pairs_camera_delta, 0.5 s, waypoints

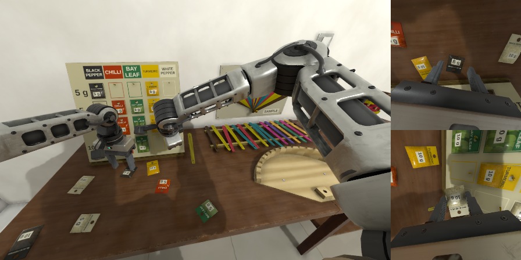R -99 38 515, -14 37 92, -42 -86 29, 44. L -268 134 487, 0 85 53, -99 -7 11, 58. Base. Camera 420, 0 -85 -53

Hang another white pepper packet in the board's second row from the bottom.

R: position x=+7 y=-38 z=-3 rotation rx=+15.7 ry=-14.0 rz=-48.3 grip=-3 | L: position x=+0 y=+0 z=+1 rotation rx=-0.4 ry=-0.1 rz=+0.0 | base forward=+0 left=+0 turn_left=+0.0
